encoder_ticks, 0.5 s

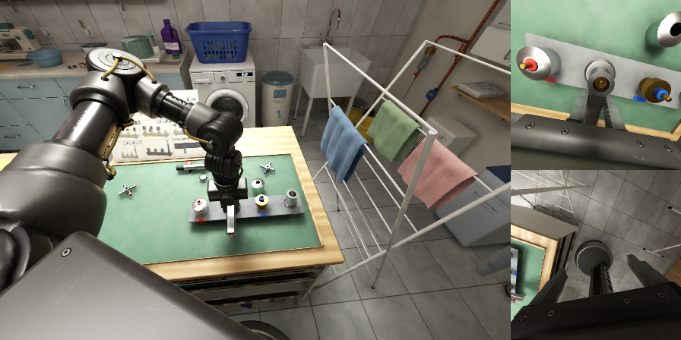R joints 159 38 -144 143 -50 29 -155, 341 -300 325, 0 0 -100, -42 -91 0, 110. L joints 100 37 -118 126 -68 -6 26, 415 256 100, 0 0 -100, 51 -86 -1, 28. Torso joints 812. Base. Camera 124 34 648, 63 29 -72, 42 -91 0
3858,2477,405,3673,1479,2377,284,110,3184,2472,706,3481,1276,1980,2343,28,812,0,0,2048

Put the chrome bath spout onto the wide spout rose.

3858,2477,405,3673,1479,2377,284,110,3170,2471,704,3470,1281,1970,2333,1,812,0,0,2048
